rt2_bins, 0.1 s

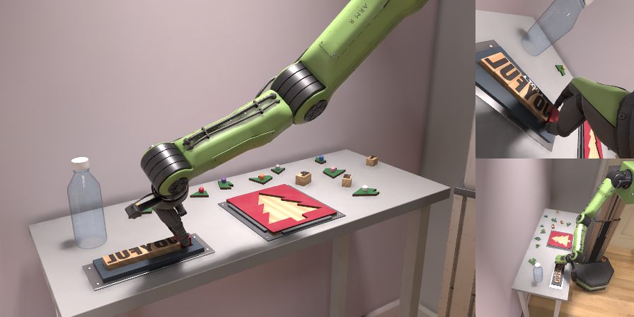R 318 -550 35, -33 14 -94, -38 -93 0, 18, tips 15 24 124, 15 68 125, 6 45 63, -10 43 56. Base. Camera 905 67 491, -74 -58 -33, -61 79 -3

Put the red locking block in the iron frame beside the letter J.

0 128 129 127 128 128 128 247 128 128 128 128 128 128 128 128 128 128 128 128 128 128 128
